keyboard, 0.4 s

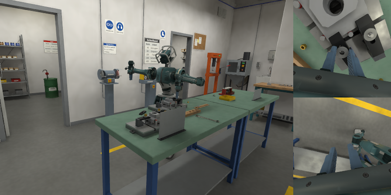R -198 279 2213, 0 100 0, 34 0 94, 26. L 326 386 1706, -2 100 1, 7 0 100, 26. Base. Camera 502, 1 23 97, 100 -3 0

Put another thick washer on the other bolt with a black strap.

L> f10 x26
